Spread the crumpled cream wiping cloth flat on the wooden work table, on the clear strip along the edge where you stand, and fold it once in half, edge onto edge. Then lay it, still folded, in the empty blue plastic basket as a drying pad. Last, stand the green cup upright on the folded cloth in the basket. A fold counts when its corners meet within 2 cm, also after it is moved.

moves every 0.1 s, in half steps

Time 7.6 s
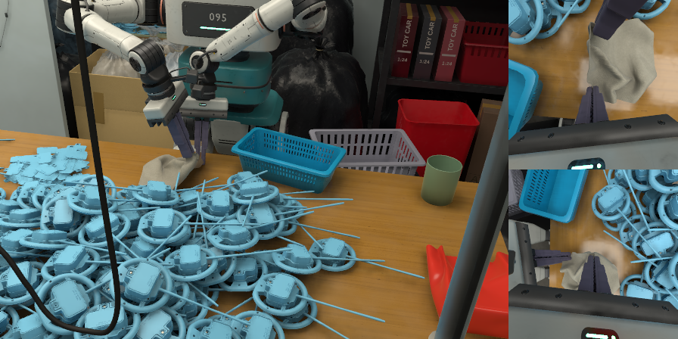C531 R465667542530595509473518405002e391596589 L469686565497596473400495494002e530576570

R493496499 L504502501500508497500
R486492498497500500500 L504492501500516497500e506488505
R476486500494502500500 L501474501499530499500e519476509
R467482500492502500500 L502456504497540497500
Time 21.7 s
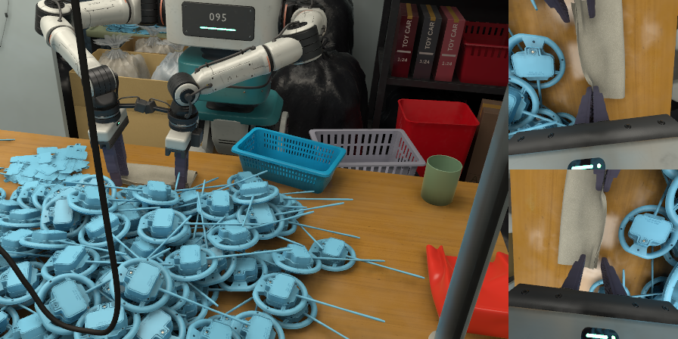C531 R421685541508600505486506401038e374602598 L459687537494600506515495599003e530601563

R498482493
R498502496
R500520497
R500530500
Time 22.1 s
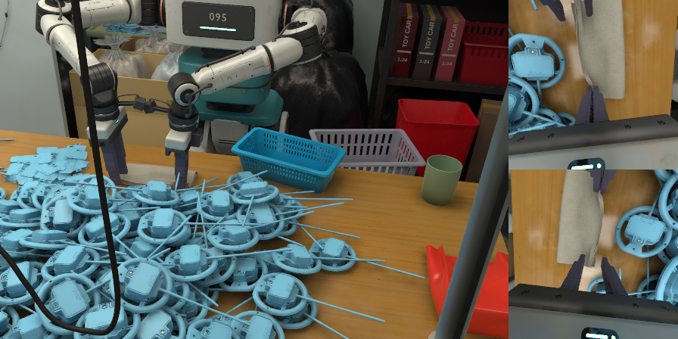C531 R421684540508600504486505401038e374602598 L459687537493600506515495599003e530601563

R500526500500500500489
R500516500
R500510503500500500478
R500510506
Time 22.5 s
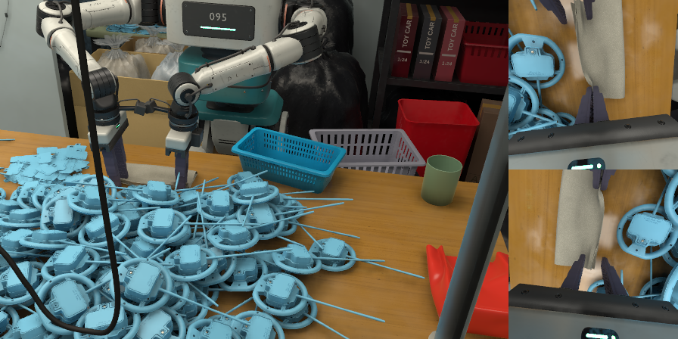C531 R421687540507600504486505401034e374603598 L459687537493600506515495599003e530601563

R502510510501500499466
R500510511
R502510515
R502510518
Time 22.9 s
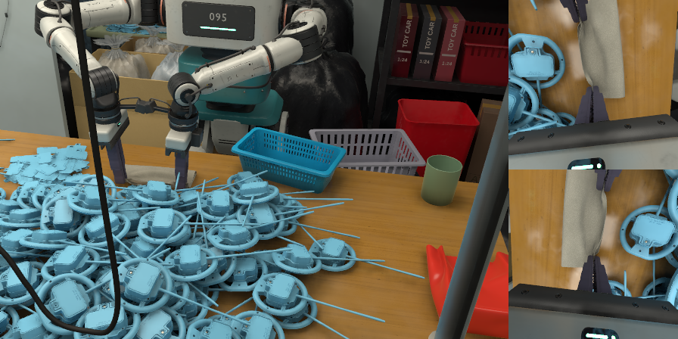C531 R422687542508600504486505401003e373603599 L459687537493600506515495599003e530601563

R501510517
R499510513
hold
hold
hold
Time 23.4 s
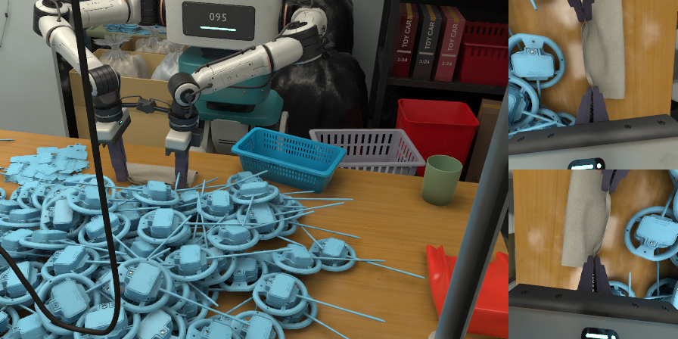C531 R422687544508600504486505401003e372603600 L459687537493600506515495599003e530601563

R502498504 L506498503
R505482507e501482501 L507482504e510482501
R512450505500502500500 L511450502500502500500e516462504
R519422506 L517422502
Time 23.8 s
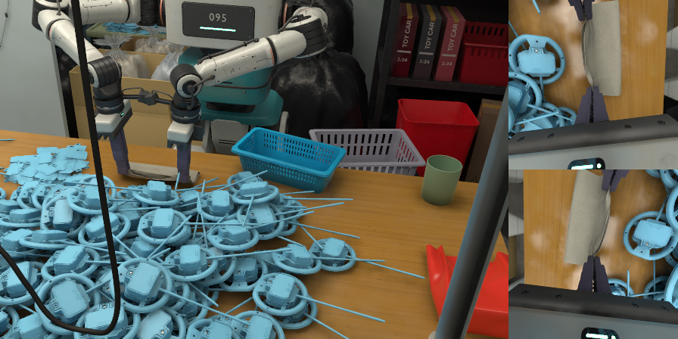C531 R424679545508600504486505401003e372599600 L461679538494600506515495599003e532597563

R521406506499502499500 L521406503500502500500
R524400506 L523402505501502501500
R526398507501504499500 L527398506501502501500e532448513
R534400510501504499500 L534400507500504500500e535448516
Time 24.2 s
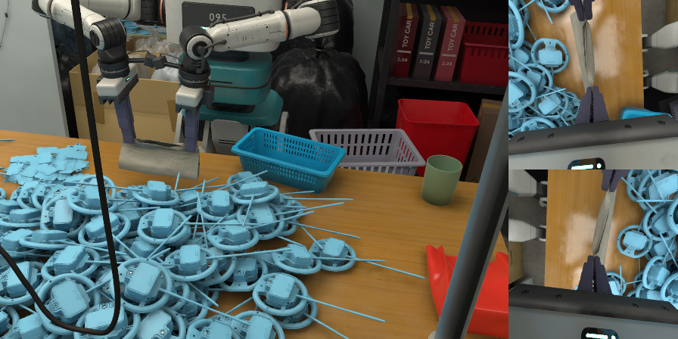C531 R429658547509600503484505401003e373590601 L467658538493600506517496598003e539586565

R549408515500506497500 L547410511500506500500e547454517
R566420520498506496500 L561420513500506503500e563462517
R583440525497508494500 L580438514500508503500e581474521
R597458527497510494500 L593458518500510503500e592486525
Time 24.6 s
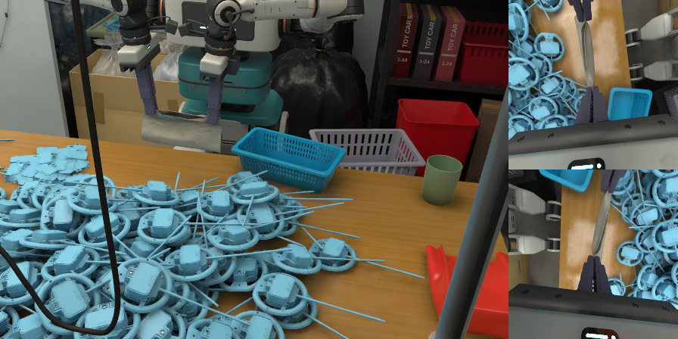C531 R445642551512599501478504402003e379581600 L482642541491599505523497597003e553578569

R606478530497510494500 L601480520500510503500e599500529
R610492531495510493500 L607492520500510503500e602510534
R612498532497512492500 L608500521500510503500e601518539
R612500532497512492500 L606502521500512503500e595522544
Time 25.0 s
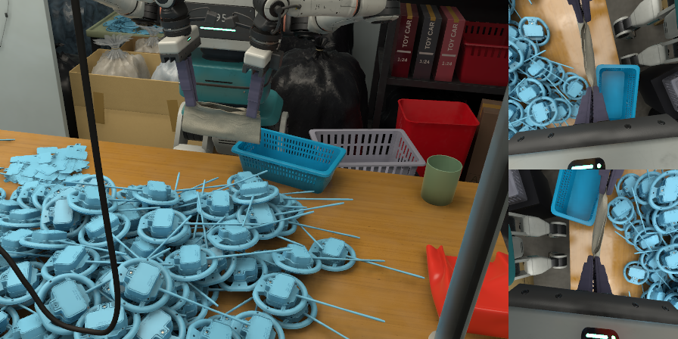C531 R466640558516599498471503404003e390576596 L502640545488599505529498596003e576580577

R610502531495510493500 L607502520500512503500e588526549
R610502531495510493500 L608502521501510501500e583528555
R610502531495512493500 L607502523500510503500e577530561
R609502533495512493500 L604504520500512503500
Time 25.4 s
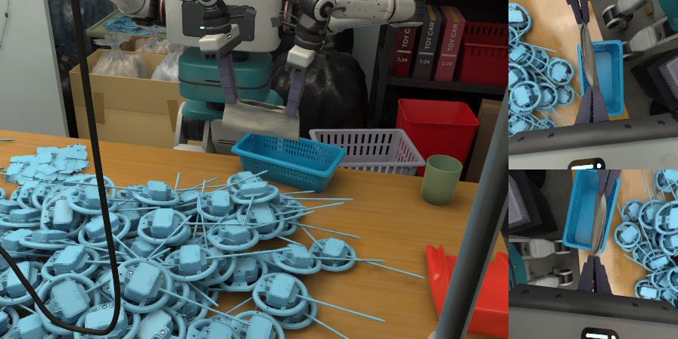C531 R490640564520598494464501407003e405572592 L526640550486599506536500593003e595586589

R600500530495510493500 L597502519500510503500
R586500525497510494500 L586502517501508501500
R561500516497508494500 L560502512501506501500
R537500510 L536502506500504500500
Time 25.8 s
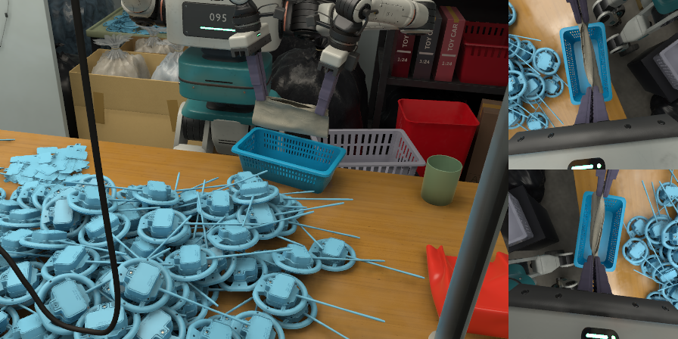C531 R510640570523597489457500410003e420570592 L545641554483598507543500590003e606593600

R516500504 L514500502
hold
L500500500
hold
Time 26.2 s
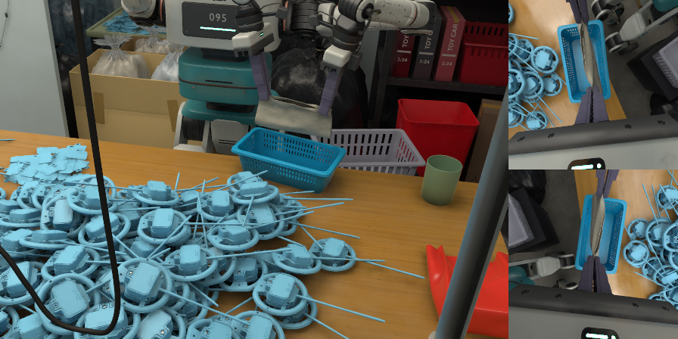C531 R511640571524597489457500410003e421570592 L546641554484598507543500590003e607594602

R500500500
Re502492504
hold
hold
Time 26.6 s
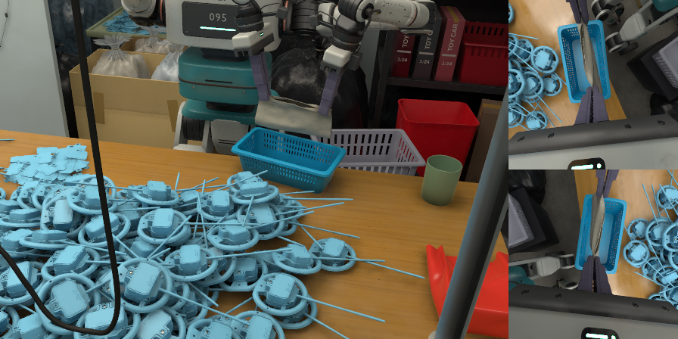C531 R511640571523597489457500410003e421569592 L546641554484598507543500590003e607594602

hold
hold
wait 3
R501514501 L503514503
R503530506 L504530504
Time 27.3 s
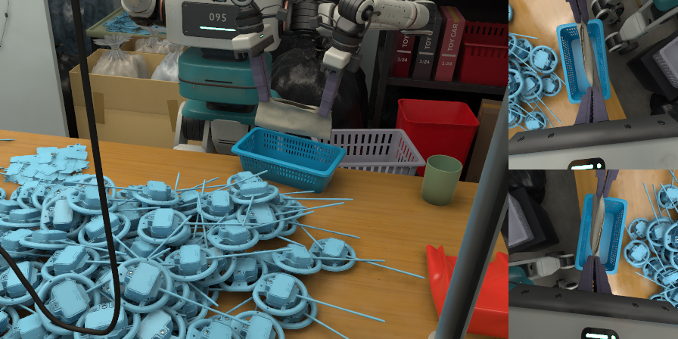C531 R511642571523597489457500410003e422570592 L546643554484599507543500590003e607594602

R507554510500502500500 L506554508500502500500
R509572511 L508572512
R510582515 L510580512
R509582514 L510580512
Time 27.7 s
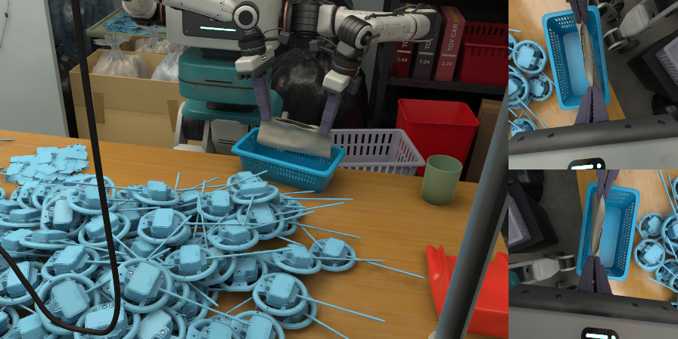C531 R513656573523597489457500410003e424574589 L548656556484599507544500590003e610600605

R506578505 L506578505e506514511
R500572497 L500572494
R492560485 L492560482
R488550472 L488550475
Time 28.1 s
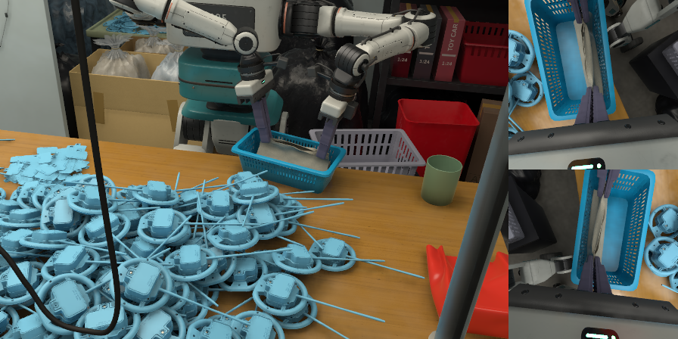C531 R513671573523597489457500410003e427581587 L548672556484598508544500590003e610602605

R485546467 L486544468
R485542467 L485542467
R483536468 L485536469
R485530472 L485530472
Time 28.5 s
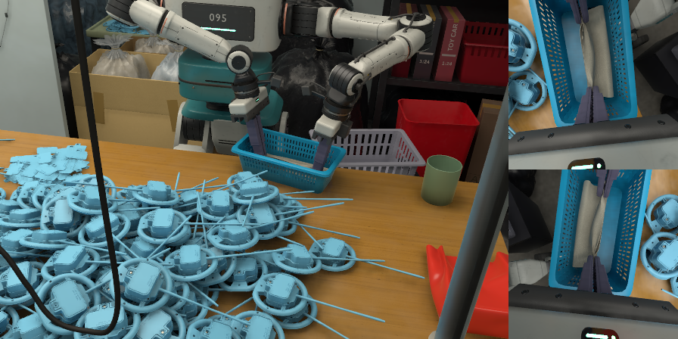C531 R509682565523597489457501410003e425587584 L544682548484598508544500590003e606603598

R488524478 L489524476
R492518482499502501510 L492518482500500500510
R495510487 L495510487
R497502494500500500500 L495502493
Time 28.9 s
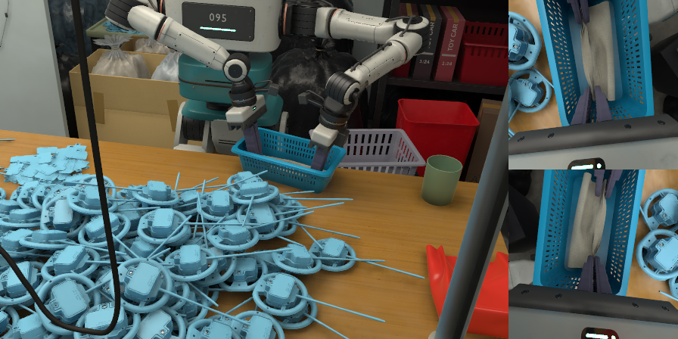C531 R508685562523597489456500410003e424590584 L542685544484598508544500590013e603603593

R497498497
hold
hold
L501500499
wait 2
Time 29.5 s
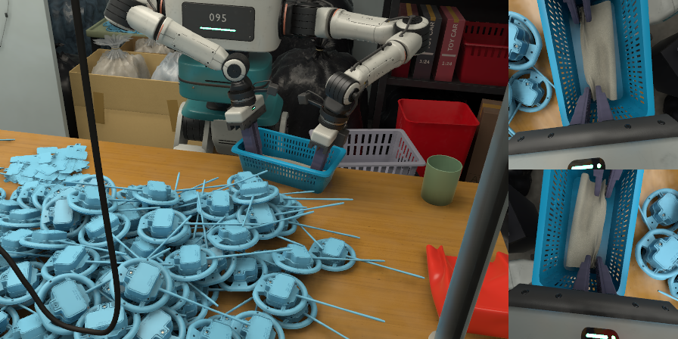C531 R507684561523597489456500410013e424590584 L542685544484598508544500590013e603603593

hold
R497498492 L495498493
R492492485 L492492485
R494476486 L494474486e493482493
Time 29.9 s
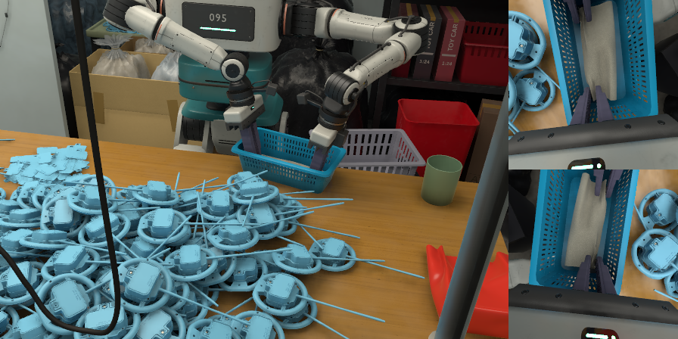C531 R506683559523597489456500410013e423590584 L541684542484598508544500590013e602603592

R497458492500500500504e492476506 L495454493500500500505
R497438497e492464509 L499432499
R500424500500500500510 L500418503500500500511
R502414504 L503406506
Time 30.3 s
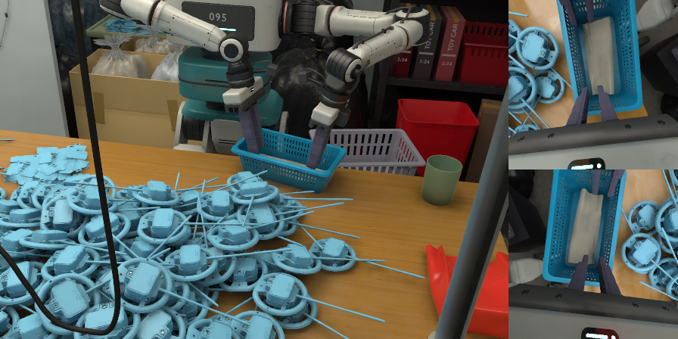C531 R506671559523597489456500410023e421584585 L541670542484599507544500590021e602598593

R502404507500500500505 L509400505500500500515
R490402510 L528402502501492499500
R475408515 L552416499500482497514
R453428522 L583448495498472496500
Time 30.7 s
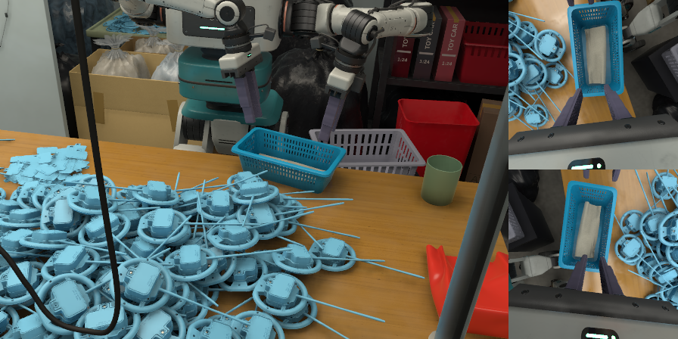C531 R503648562523597488456500410028e417574589 L549648542485599505535501594050e604594597

R432452530 L609482489498464493514
R419472531 L618502487500460492500
R413482532500500500503e416484534 L621508487500458492513
R412488533e417488537 L623510488498458490500e518512533
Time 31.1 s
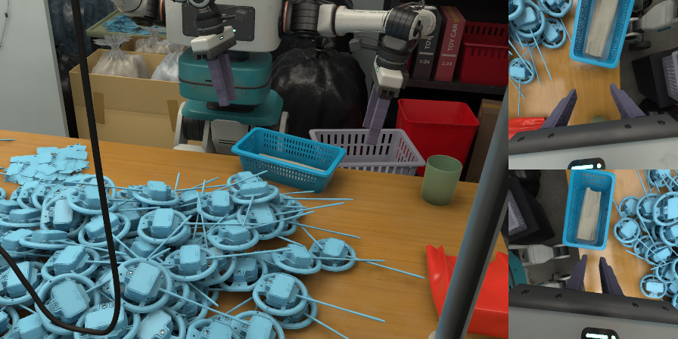C531 R485642569524596488456499410028e399569596 L575648540489599501505500600077e610598606

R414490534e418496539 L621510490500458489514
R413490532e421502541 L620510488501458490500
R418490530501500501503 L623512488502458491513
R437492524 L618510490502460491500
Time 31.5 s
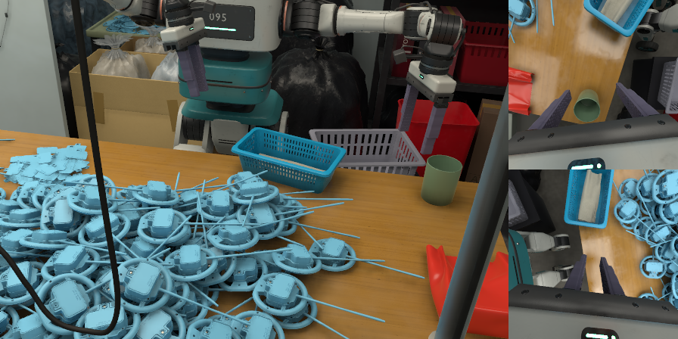C531 R467639575524596488456499410031e381570605 L602650537495600499474499596104e612600611

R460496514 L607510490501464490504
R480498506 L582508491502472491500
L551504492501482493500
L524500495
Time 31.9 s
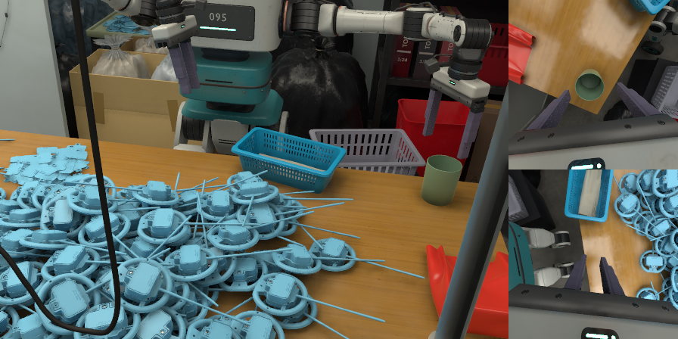C531 R463639577523596488456500410031e376571609 L617651536499600500456500590108e611600609

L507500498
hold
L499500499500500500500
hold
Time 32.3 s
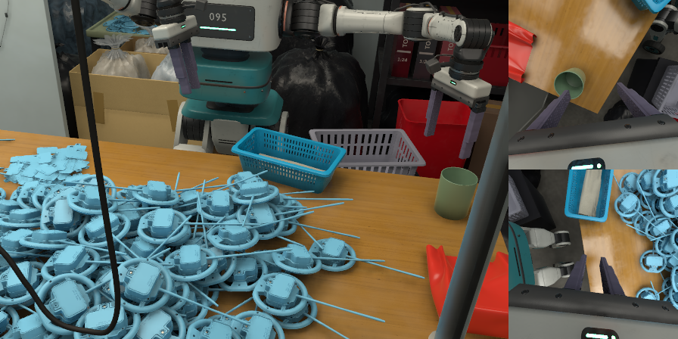C531 R463639577523597488456500410031e376571608 L618651536500600500456500590108e611600609

hold
L505504486
L511508467
L518512446
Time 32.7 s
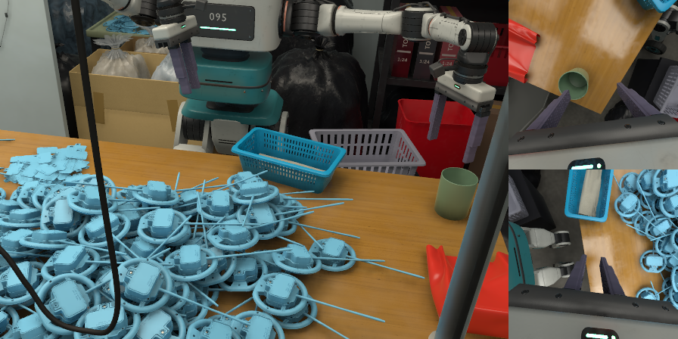C531 R463639577523597488456500410031e376571608 L619653531500600500456500590108e610599606

L521518433e455480428
L520536443e458492437
L515552460e470512456
L508566480e489522482
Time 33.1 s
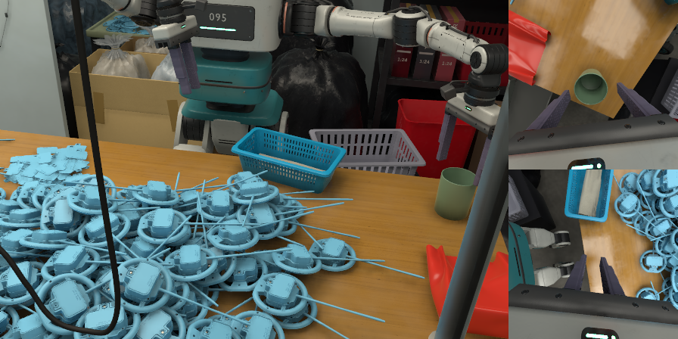C531 R463639577523597488456500410031e376571608 L623660521499600501456499590108e601598592

L504570493e501520501
L501558499e504516504
L500540500e504516504
L500522500
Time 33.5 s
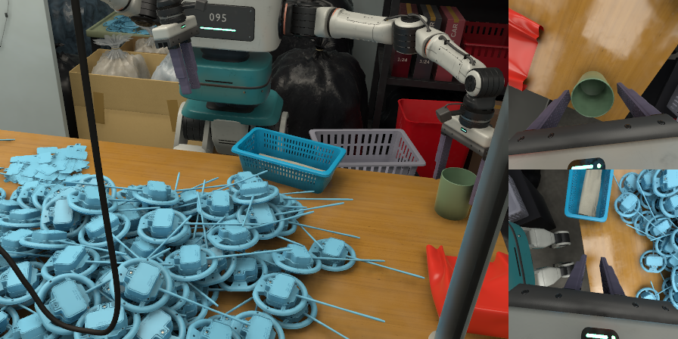C531 R463639577523597488456500410031e376571608 L623672520500600500456500590108e601602592

hold
hold
hold
L500498500500500500496
hold
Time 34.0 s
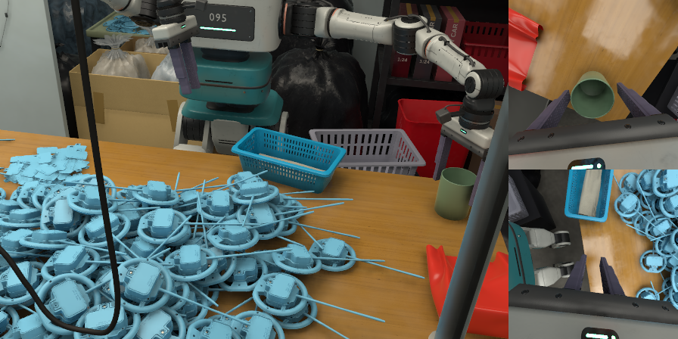C531 R463639577523597488456500410031e376571608 L623673520500600500456500590107e601602592

L500500500
L500500500500500500496
hold
L500500500500500500496
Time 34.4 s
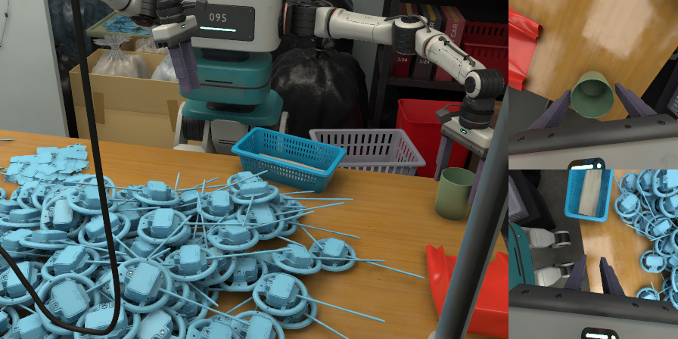C531 R463639577523597488456500410031e376571608 L623673520500600500456500590100e601602592

hold
L500500500500500500496
hold
L500500500500500500496
